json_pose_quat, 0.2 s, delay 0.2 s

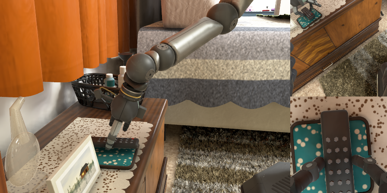R 703 -308 47, 25 -29 -93, -67 -74 5, 38, tips 0 -30 145, 23 85 142, 0 27 146, -23 88 141. L 364 62 184, 34 -77 -54, -92 -17 -34, 126, tips 0 76 145, 23 -74 147, 0 -74 147, -23 -74 147. Camera 1036 353 414, -54 -79 -31, -83 56 0
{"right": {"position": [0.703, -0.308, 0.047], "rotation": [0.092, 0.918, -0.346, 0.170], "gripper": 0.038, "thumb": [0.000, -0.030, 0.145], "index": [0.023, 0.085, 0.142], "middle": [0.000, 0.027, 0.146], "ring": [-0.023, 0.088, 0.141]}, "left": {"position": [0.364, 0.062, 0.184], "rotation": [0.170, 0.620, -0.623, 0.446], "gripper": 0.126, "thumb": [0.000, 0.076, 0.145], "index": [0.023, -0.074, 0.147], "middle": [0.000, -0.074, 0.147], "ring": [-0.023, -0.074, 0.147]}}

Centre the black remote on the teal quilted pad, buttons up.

{"right": {"position": [0.708, -0.301, 0.030], "rotation": [0.092, 0.918, -0.346, 0.171], "gripper": 0.023, "thumb": [0.000, -0.015, 0.141], "index": [0.023, 0.079, 0.145], "middle": [0.000, 0.004, 0.138], "ring": [-0.023, 0.084, 0.143]}, "left": {"rotation": [0.170, 0.619, -0.623, 0.446]}}
